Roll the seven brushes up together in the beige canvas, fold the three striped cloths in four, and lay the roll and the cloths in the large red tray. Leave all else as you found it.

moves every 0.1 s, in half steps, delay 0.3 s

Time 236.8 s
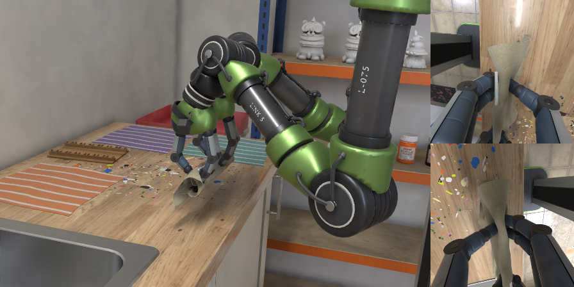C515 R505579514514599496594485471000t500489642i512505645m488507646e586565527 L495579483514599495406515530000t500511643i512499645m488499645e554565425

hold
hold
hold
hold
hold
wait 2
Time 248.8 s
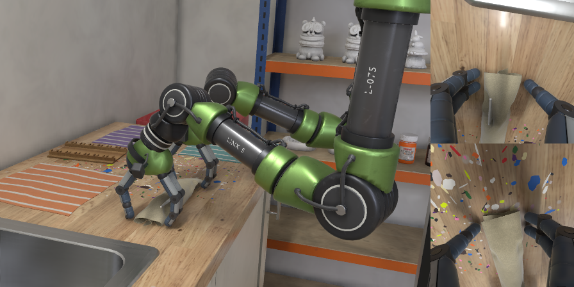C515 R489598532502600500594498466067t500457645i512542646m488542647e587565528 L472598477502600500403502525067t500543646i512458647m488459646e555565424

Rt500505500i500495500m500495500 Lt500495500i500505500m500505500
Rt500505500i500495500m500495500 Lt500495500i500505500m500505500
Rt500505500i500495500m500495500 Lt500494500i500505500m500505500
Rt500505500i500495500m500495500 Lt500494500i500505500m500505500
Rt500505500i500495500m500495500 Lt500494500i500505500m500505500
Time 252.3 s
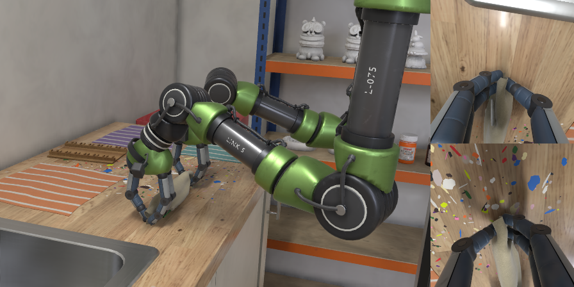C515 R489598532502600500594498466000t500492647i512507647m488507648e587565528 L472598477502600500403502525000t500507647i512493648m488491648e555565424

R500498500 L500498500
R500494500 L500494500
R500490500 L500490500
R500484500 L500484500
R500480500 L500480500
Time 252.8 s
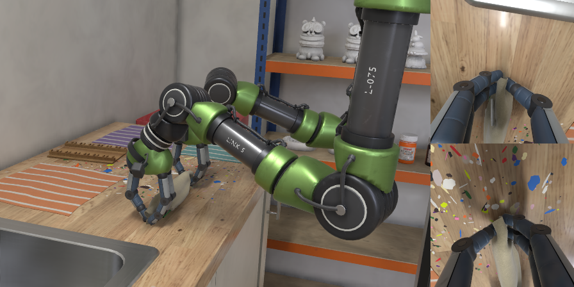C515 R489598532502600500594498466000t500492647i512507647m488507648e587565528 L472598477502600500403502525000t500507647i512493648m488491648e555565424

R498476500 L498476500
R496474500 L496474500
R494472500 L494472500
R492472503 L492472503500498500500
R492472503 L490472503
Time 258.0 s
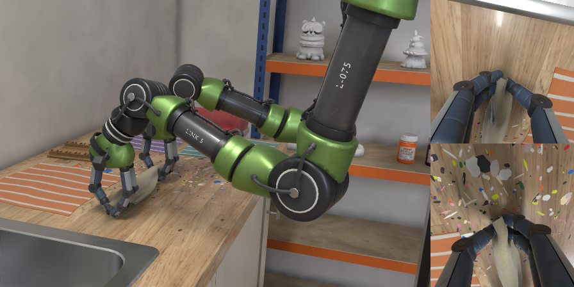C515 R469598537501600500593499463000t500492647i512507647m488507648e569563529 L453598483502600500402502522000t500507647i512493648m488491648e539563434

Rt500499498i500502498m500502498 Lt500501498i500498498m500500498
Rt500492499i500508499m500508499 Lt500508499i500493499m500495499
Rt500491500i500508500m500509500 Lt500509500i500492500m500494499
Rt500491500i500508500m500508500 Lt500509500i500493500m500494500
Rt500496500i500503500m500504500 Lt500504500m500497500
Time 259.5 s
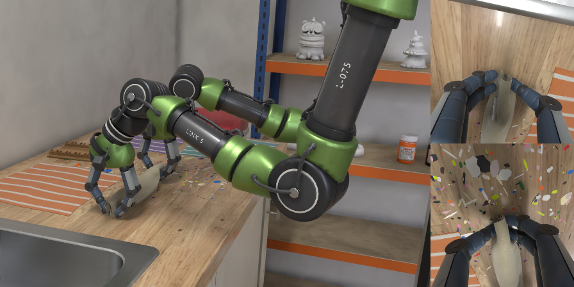C515 R470598537501600500593499463003t500490643i512511645m488510645e569563529 L453598483502600500402502522015t500517646i512485647m488484647e539563434

R502496500t500498501 L502496500
R502492500t500498501i500501501m500501501 L502492500
R502486500 L502486500
R502484500 L502484500
R502484500 L502484500
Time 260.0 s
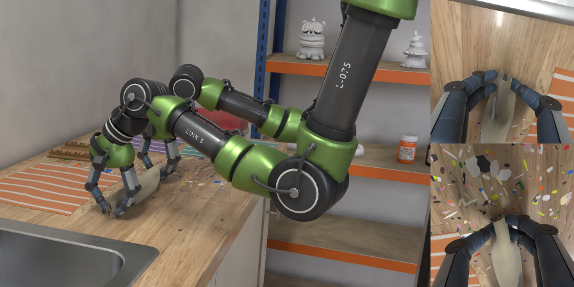C515 R470598537501600500593499463007t500488644i512512646m488511646e569563529 L453598483502600500402502522015t500517646i512485647m488484647e539563434

R502486498 L502486500
hold
hold
hold
R502498500
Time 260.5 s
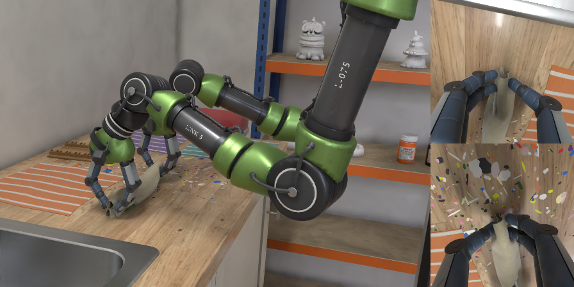C515 R470595537501600500593499463009t500487645i512513647m488512647e568563529 L453595483502600500402502522015t500517646i512485647m488484647e539563434

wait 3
R502496500t500501500i500499500m500499500 L502496498t500495500i500505500m500505500
R502494500t500505498i500496498m500496498 L502494498
Rt500509496i500493497m500492497 Lt500495500i500505500m500505500
Rt500511495i500491496m500491496 L502496500t500495500i500505500m500505500
Lt500495500i500505500m500505500
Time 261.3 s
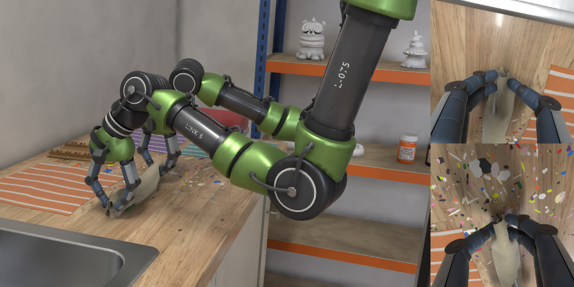C515 R470594537501600500593499463008t500487645i512512647m488512647e568562529 L453594483502600500402502522011t500515646i512486647m488486647e539563434

Lt500495500i500505500m500505500
Rt500506498 Lt500494500i500505500m500506500
Lt500494500i500505500m500506500
Lt500494499i500506499m500507499
Rm500494498 Lt500494497i500504498m500505497
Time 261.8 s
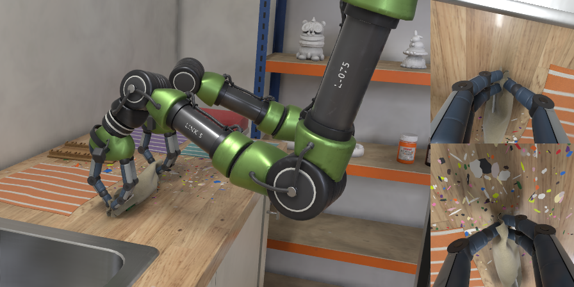C515 R470594537501600500593499463000t500493642i512508644m488507644e568562529 L453594483502600500402502522000t500508646i512493647m488492647e538563434

R502496500 L502496500t500489494i500509496m500510495
R502494500t500506497 L502494500t500484492i500512494m500513494
R502490500i500494498 L502492500t500483492i500513494m500514494
R502488500 L502490500
R502486500 L502486500
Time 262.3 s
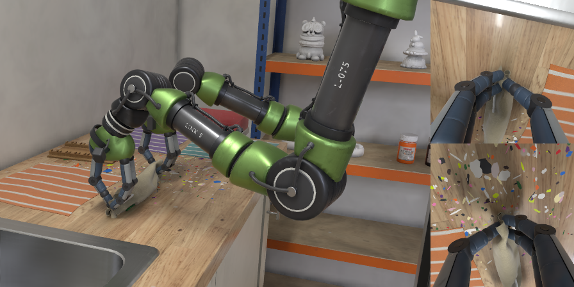C515 R470594537501600500593499463000t500493643i512508644m488507645e568562529 L453594483502600500402502522000t500507646i512495647m488494648e538563434

R502484498 L502484498
R502484498t500507497 L502484498
R502484498 L502484498
R502484500 L502484500
R502482500500500498500 L502482500
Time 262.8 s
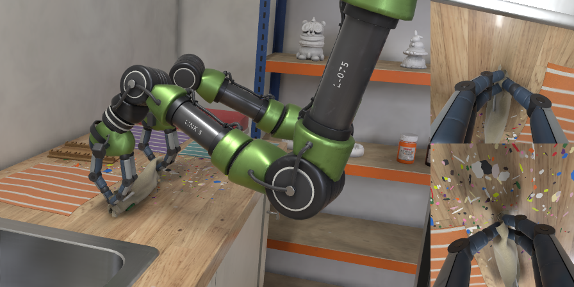C515 R470591537501600500593499463000t500493643i512508645m488507645e568562529 L453591483502600500402502522000t500506646i512495647m488494648e538563435

R502484500 L502484500
R500484500 L502486500
L502490500
hold
hold
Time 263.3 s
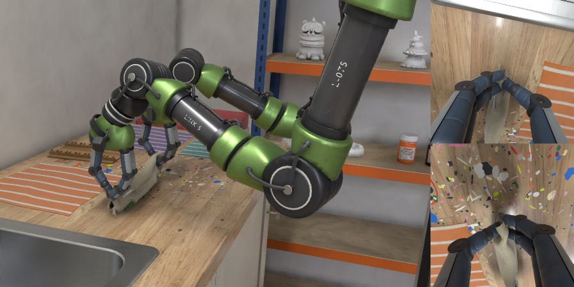C515 R470588537502600500593498463000t500493643i512508645m488507645e566562529 L453588483502600500402502522000t500506646i512495647m488494648e537562435

hold
hold
hold
hold
hold
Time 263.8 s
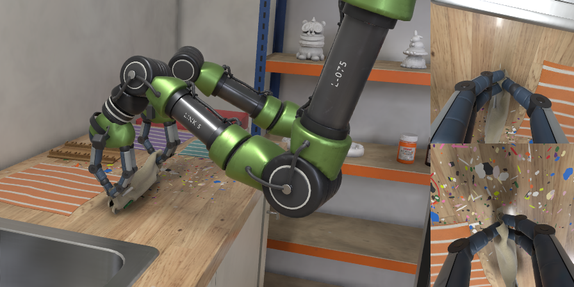C515 R469588537502600500593498463000t500493643i512508645m488507645e565562529 L453588483502600500402502522000t500506646i512495647m488494648e537562435

R502494500500500502500 L500494500
R500490500 L498490500
R498484502 L496484500
R494482502500500502500 L494480500500500502500
R492478503 L492476503
R490474503500500504500 L490474503502500504500
R490472503 L490472503502500504500
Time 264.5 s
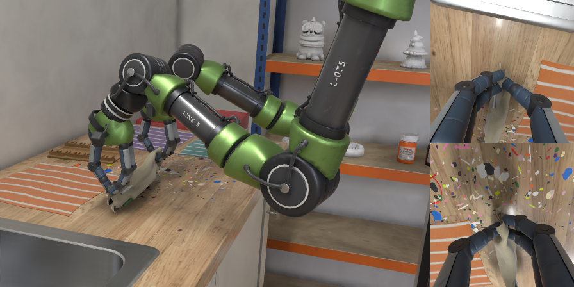C515 R469586538502600500593498463000t500493643i512508645m488507645e565562529 L452586483502600500402502522000t500506646i512495647m488494648e536562436

R488472503502500506500 L490472503502500506500
R488472503502500506500 L488472505
R486474505502500506500 L486476505500500506500
R486480505503500508500 L484480505503500508500
R484486505503500510500 L486488505503500510500
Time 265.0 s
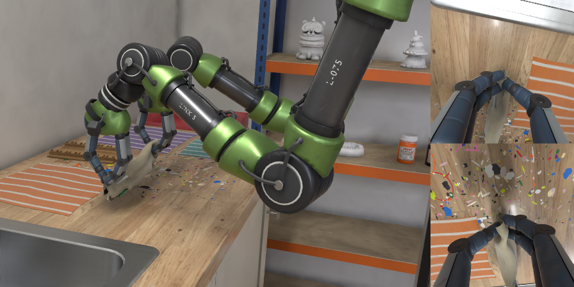C515 R467582538499600500593501463000t500493643i512508645m488507645e563561529 L450582484499600501402499522000t500506646i512495647m488494648e534561437

R488492503503500510500 L488492503503500510500
R490494503503500510500 L492496503503500510500
R496498502503500508500 L496498500503500508500
hold
hold
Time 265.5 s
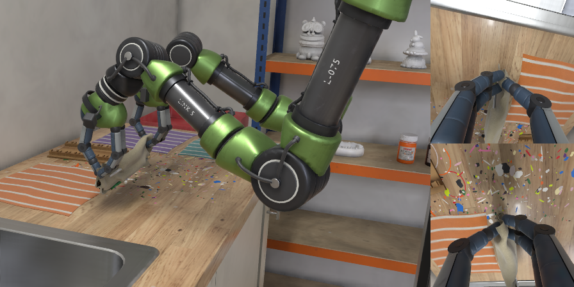C515 R463578539493600502593507463000t500493643i512508645m488507645e561561529 L446578485493600502403493522000t500506646i512495647m488494648e533561438

hold
hold
hold
L502498500
hold
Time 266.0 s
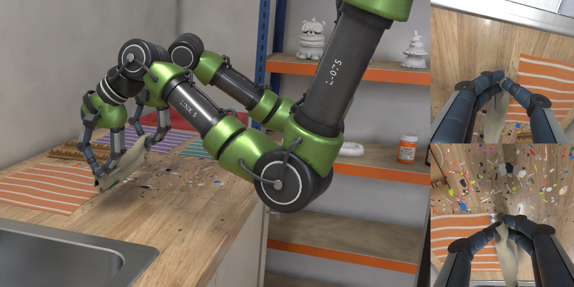C515 R462578540490600503592510463000t500493643i512508645m488507645e562561529 L446578485491600503403490522000t500506646i512495647m488494648e534561437

hold
R504500498 L502500500
R504504498500500502500 L504504498500500502500
R508508497502500504500 L508508497502500504500
R510512497502500506500 L510512497502500506500
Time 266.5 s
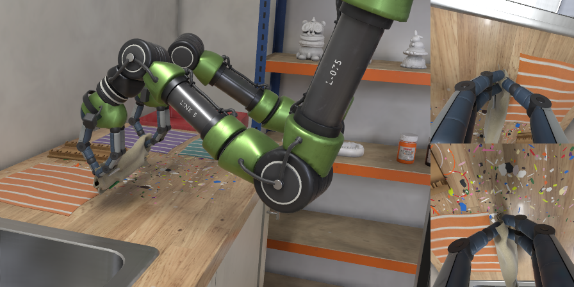C515 R462578540490600503592510463000t500493643i512508645m488507645e562561529 L446578485491600503403490522000t500506646i512495647m488494648e534561437

R512514497503500508500 L512514497503500508500
R514516495503500510500 L516518495503500510500
R516518495503500512500 L516518495503500512500
R518518495503500512500 L518520495503500512500
R520518495503500512500 L520518495503502512500
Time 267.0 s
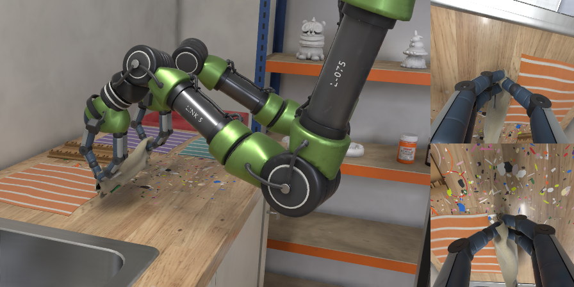C515 R463580539488599504592513463000t500493643i512508645m488507645e566562529 L446580485488599504403487521000t500506646i512495647m488494648e536562436

R522518495503500510500 L522518493503502510500
R522516493505500510500 L522516493503502510500
R522516493505498510500 L522516493503502510500
R522514493503498510500 L524514492503502510500
R524514492503498508500 L524512492503502510500
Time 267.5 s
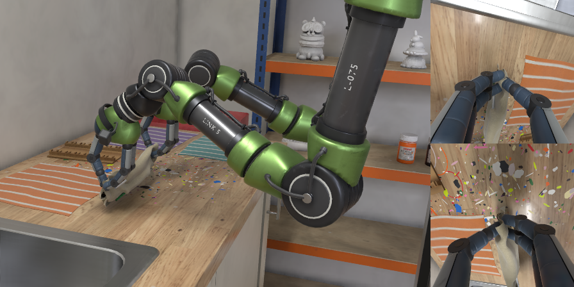C515 R467584538480598506591521464000t500493643i512508645m488507645e574564528 L450584484480598506405479522000t500506646i512495647m488494648e544564431

R524512492503498508500 L524512492503502510500
R524512492503498510500 L524512492503502508500
R526512492503498510500 L524512492503502508500
R526510492505498510500 L526512492503502510500
R526510492505498508500 L526510492503502510500
